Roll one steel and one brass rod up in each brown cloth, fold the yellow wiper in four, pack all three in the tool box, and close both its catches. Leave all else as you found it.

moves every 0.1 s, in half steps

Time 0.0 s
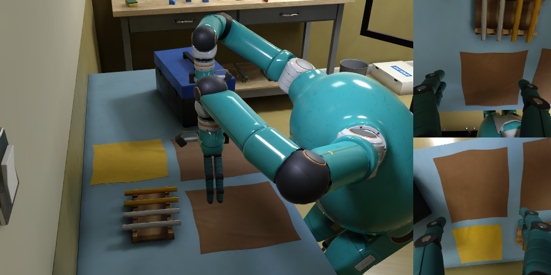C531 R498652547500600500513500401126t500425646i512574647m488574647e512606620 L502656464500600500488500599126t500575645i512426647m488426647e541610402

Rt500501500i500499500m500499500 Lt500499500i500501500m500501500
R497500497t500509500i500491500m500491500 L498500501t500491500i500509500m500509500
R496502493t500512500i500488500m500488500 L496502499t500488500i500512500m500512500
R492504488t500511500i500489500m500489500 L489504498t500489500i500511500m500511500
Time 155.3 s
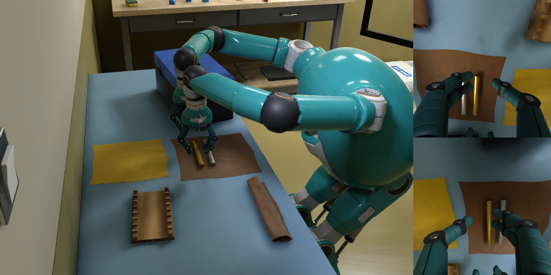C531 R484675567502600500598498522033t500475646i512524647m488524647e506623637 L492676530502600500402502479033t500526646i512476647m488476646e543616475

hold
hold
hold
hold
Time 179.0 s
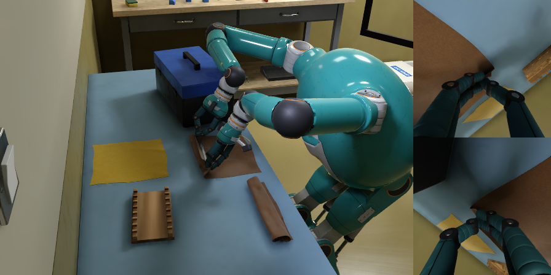C531 R493688578448585489578541453000t500497644i512497645m488503648e510625657 L502689530449585489447459426000t500505646i512496647m488495647e549615467

R500498500
hold
hold
hold
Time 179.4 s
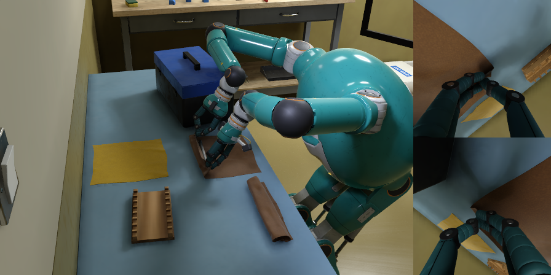C531 R493687578448585489578542453000t500497644i512497645m488503648e510625657 L502689530448585489447458426000t500505646i512496647m488495647e549615467

hold
hold
hold
hold
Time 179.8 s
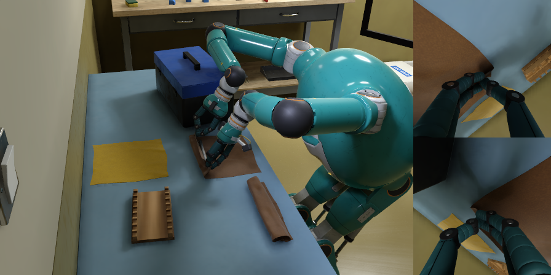C531 R493687578448585489578542453000t500497644i512497645m488503648e510625657 L502689530448585489447458426000t500505646i512496647m488495647e549615467

hold
hold
hold
hold
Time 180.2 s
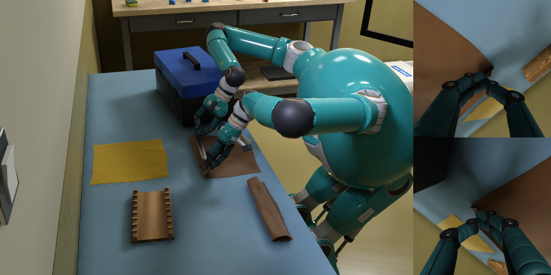C531 R493687578448585489578542453000t500497644i512497645m488503648e510625657 L502689530448585489447458426000t500505646i512496647m488495647e549615467

hold
hold
hold
hold
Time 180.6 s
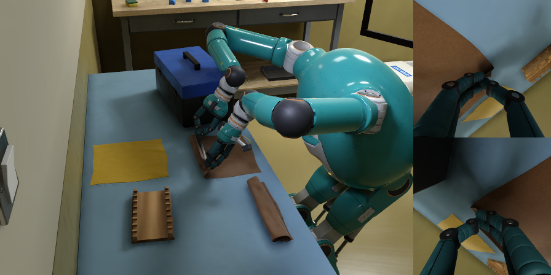C531 R493687578448585489578542453000t500497644i512497645m488503648e510625657 L502689530448585489447458426000t500505646i512496647m488495647e549615467

hold
hold
hold
hold
